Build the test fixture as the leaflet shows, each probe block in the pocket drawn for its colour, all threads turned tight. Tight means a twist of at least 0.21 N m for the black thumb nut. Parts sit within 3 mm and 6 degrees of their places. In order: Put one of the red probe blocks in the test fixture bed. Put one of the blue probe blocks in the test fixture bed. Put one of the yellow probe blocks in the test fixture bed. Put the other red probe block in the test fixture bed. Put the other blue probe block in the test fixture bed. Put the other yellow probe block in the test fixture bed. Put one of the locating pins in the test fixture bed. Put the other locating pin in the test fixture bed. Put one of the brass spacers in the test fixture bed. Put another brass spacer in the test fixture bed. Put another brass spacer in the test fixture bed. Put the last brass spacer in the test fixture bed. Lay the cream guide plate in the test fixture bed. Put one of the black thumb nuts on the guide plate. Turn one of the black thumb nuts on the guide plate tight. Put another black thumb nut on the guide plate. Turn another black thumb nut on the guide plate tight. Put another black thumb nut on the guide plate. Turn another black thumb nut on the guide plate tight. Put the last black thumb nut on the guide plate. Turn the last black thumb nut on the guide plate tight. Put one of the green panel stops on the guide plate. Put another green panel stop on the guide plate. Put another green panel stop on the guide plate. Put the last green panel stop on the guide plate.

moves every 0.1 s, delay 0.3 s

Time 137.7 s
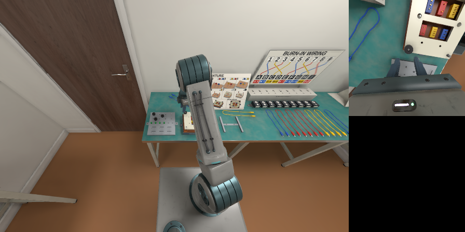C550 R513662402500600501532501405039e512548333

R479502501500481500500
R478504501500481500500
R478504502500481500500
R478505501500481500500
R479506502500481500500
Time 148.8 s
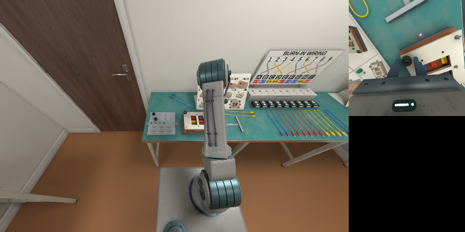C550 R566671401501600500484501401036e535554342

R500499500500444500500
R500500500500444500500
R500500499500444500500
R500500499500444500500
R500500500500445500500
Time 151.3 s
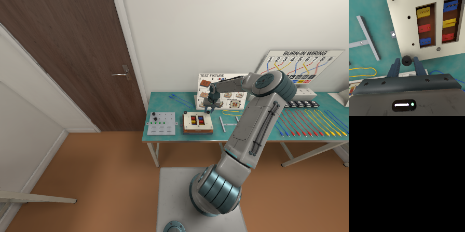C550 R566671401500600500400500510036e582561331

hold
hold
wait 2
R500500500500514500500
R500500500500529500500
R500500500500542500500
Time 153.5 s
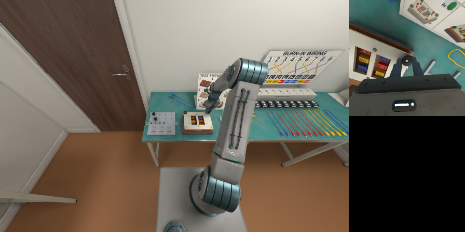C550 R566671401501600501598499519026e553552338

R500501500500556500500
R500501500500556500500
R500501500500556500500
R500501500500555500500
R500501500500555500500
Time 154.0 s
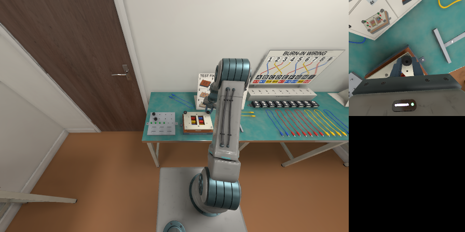C550 R566671401500600500574500433026e543552340

R500501500500556500500
R500501500500556500500
R500501500500556500500
R500501500500556500500
R500501500499556500500
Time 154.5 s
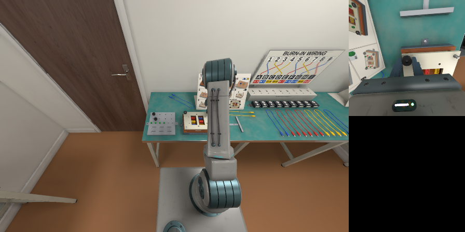C550 R566671401500600501480501402026e532555343

R500501500499556500500
R500501500499554500500
R500501500500546500500
R500501500500536500510
R500501500500521500500
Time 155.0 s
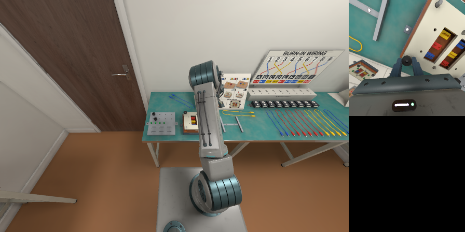C550 R566671401500600501406500467026e522559345

hold
hold
R500499500500497500500
R500500500500486500500
R500500500500472500500
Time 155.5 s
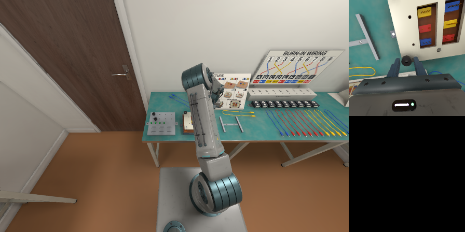C550 R566672401500600501401500510036e519561346

R501500500500459500500
R500500500500449500500
R500499500500445500500
R500499500500444500500
R500500500500444500500
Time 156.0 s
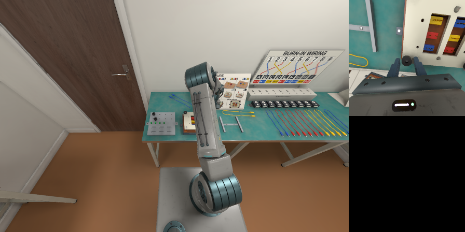C550 R566672401500600501411500454036e524558345

R500500500500444500500
R500500500500444500500
R500500500500444500500
R500500499500444500500
R500499500500445501500
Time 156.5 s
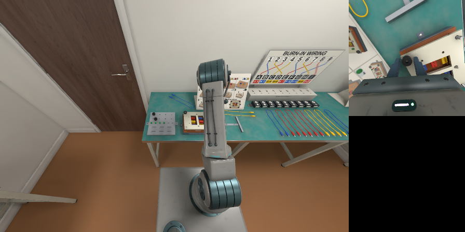C550 R566671401501600500494501400036e535554342

R500499500500445501500
R501500500500444500500
R500501499500444500500
R500500499500444500500
R500500500500444500500
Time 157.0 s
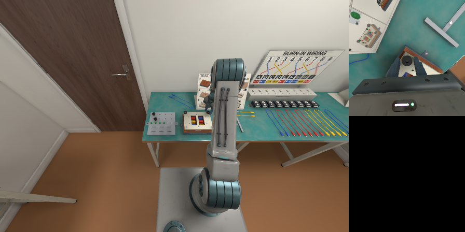C550 R566671401500600501583500444036e545552340

R500500500500444500500
R500500500500445500500
R501500500500445500500
R500500500500444500500
R500500500500444500500
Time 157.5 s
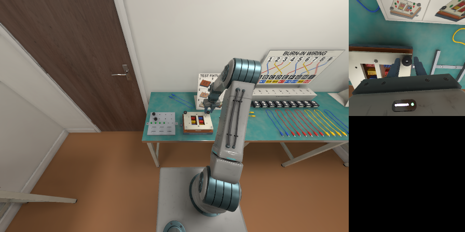C550 R566672401500600500595499533036e556552337

R500500500500444500500
R500500500500444500500
R500500500500445500500
R500500500500445500500
R500500499500444500500
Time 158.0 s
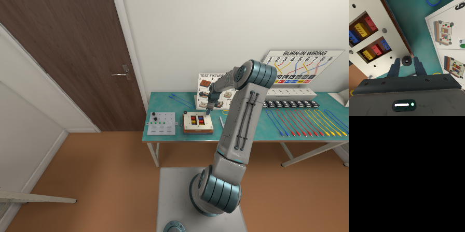C550 R566672401501600501510499599036e566554335

R500500500500444500500
R500500500500444500500
R500500500500446501500
R500500500500453501500
R500500500500464500500
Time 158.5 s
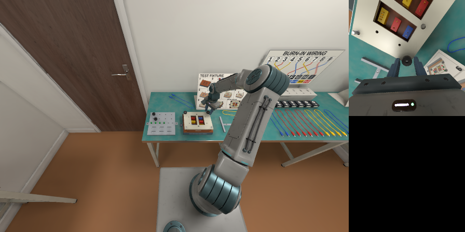C550 R566672401501600501426500568036e577558333

R500500500500480500500
R500500500500493500500
hold
R500500500500500500479
hold
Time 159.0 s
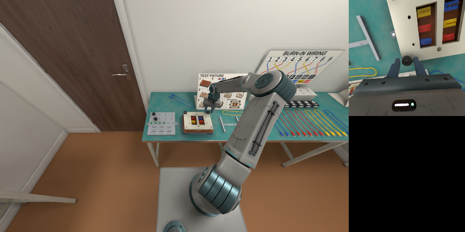C550 R566672401500600501400500510036e582561331

hold
hold
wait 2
R500500500500514500500
R500500500500530500500
R500500500500543500500
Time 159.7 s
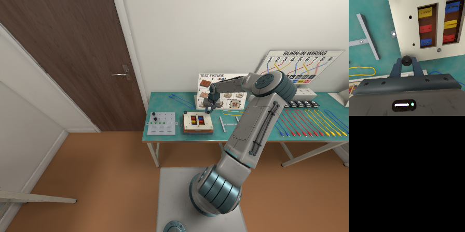C550 R566672401500600501400500509027e582561331

R500500500500551500500
R500500500500555500500
R500500500500556500500
R500500500500556500500
R500500500500556500500
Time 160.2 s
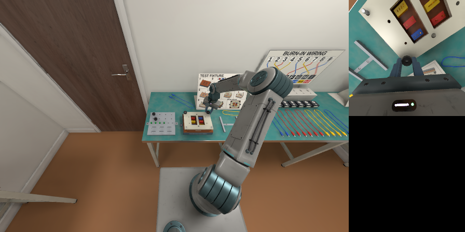C550 R566672401500600501429500570027e574557333

R500500500500556500500
R500500500500555499500
R500500500500555499500
R500500500500556500500
R500500500500556500500
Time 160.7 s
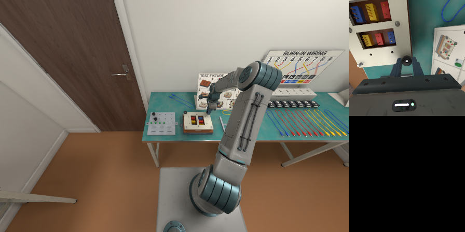C550 R566672401500600501524499597027e564553336

R500500500500556500500
R500500500500556500500
R500500500500556500500
R500500500500556500500
R500500500500556500500
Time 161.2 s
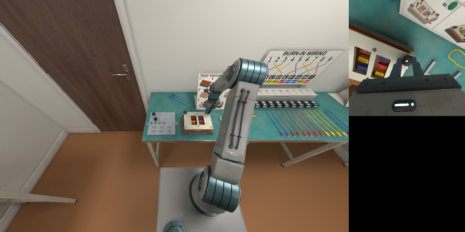C550 R566672401500600501596499529027e553552338

R500500500500556500500
R500500500500556500500
R500500500500555500500
R500500500500555500500
R500500500500556500500
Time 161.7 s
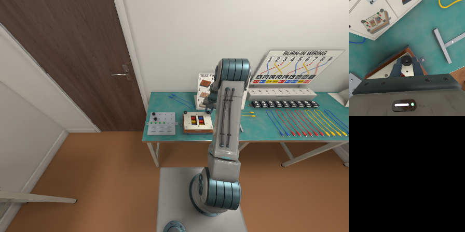C550 R566672401501600501567500425027e542553341

R500500500500556500500
R500501500500556500500
R500501500500556500500
R500501500500556500500
R500501500500556500500
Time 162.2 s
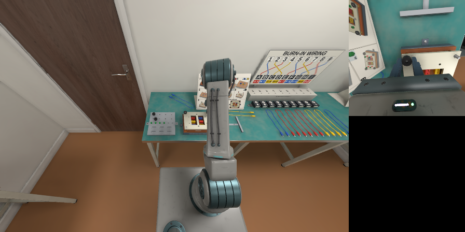C550 R566672401500600500480501402027e532555343

R500501500500556500500
R500501500500554500500
R500501500500546500500
R500500500500536500510
R500500500500521500509
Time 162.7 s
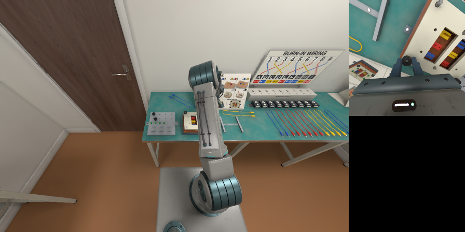C550 R566672401500600501406501467027e522560345

hold
hold
R500500500500497500500
R500500500500486500500
R500500500500472500500
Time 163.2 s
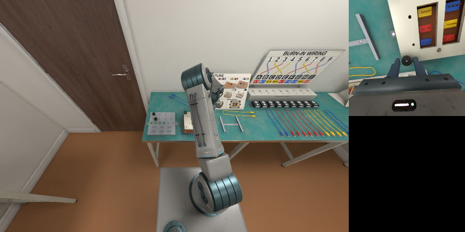C550 R566672401501600501401500510036e519562346

R501500500500459500500
R500500500500449500500
R500500500500445500500
R500500499500444500500
R500500500500444500500
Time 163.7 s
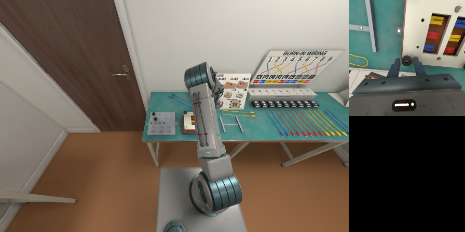C550 R566672401500600501411501454036e524559345

R500499500500444500500
R500499500500444500500
R500500499500444500500
R500500500500444500500
R500500500500445500500
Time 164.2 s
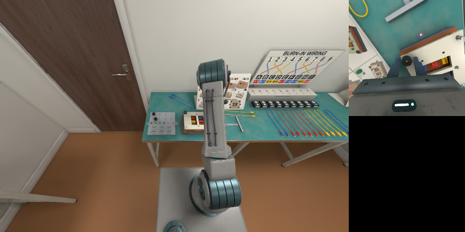C550 R566672401501600501494501400036e535554342

R500500500499445500500
R500500500499444500500
R501500500500444500500
R501500499500444500500
R500500499500444500500
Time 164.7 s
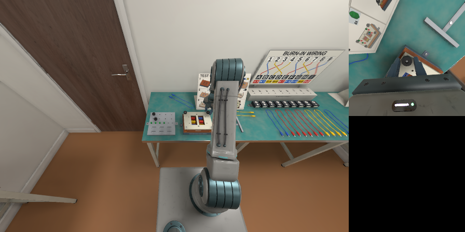C550 R566672401501600500576500435036e545553340

R500500500500444501500
R500500500500445500500
R500500500500445500500
R499500500500444500500
R501500500500444500500
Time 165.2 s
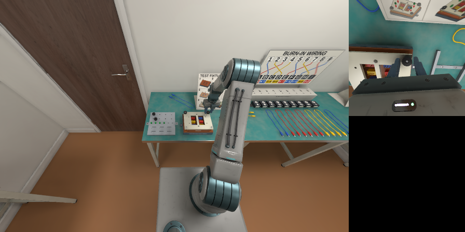C550 R566672401501600501591499542036e556552338

R501500500500444500500
R500500500500444500500
R500499500500445500500
R500500500500445500500
R500500500500444500500
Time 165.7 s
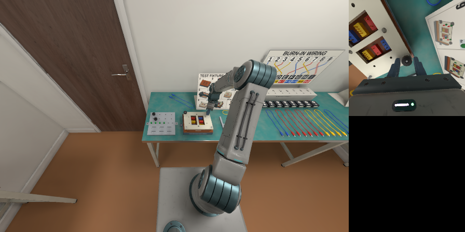C550 R566672401501600501510499599036e566554335

R500500500500444500500
R500500500500444500500
R500500500500446500500
R500500500500454500500
R500500500500464500500
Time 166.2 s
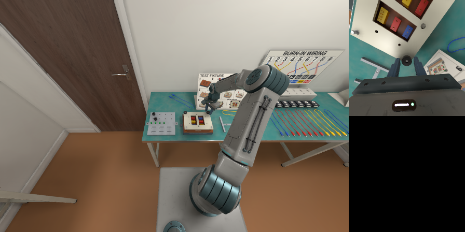C550 R566672401501600501426500568036e577558333

R500500500500479500500
hold
hold
R500500500500501500479
hold
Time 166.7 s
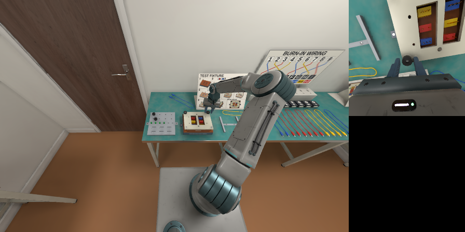C550 R566672401501600501400501510036e582561331

hold
hold
hold
hold
hold
hold
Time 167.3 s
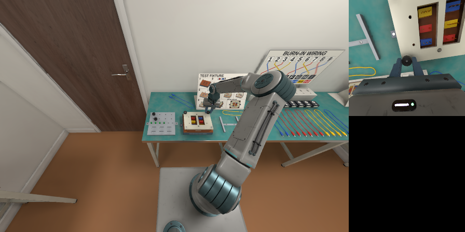C550 R566672401501600501401500510027e582561332

R500500500500513500500
R500500500500528500500
R500500500500541500500
R500500500500549500500
R500500500500553500500
R500500500500555500500
R500500500500555500500
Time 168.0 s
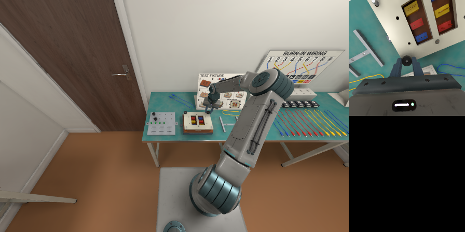C550 R566672401501600501415500553027e576558333

R500500500500554500500
R500500500500554500500
R500500500500554500500
R500500500500554500500
R500500500500554500500
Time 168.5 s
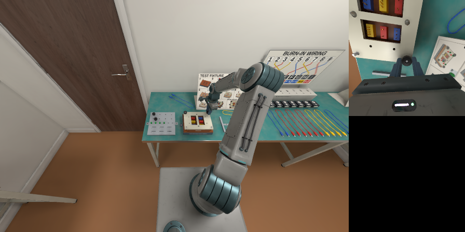C550 R566672401500600500509500600027e566554335

R500500500500555500500
R500500500500555499500
R500500500500554499500
R500500500500553500500
R500500500500546500500
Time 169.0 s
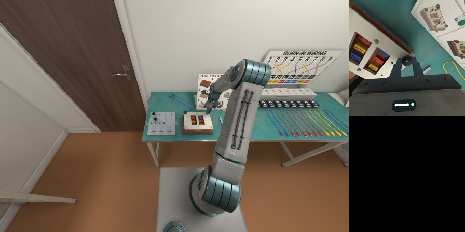C550 R566672401500600501589499545027e556552338

R500500500500538500500
R500500500500532500500
R500500500500528500500
R500500500500525500500
R500500500500522500500
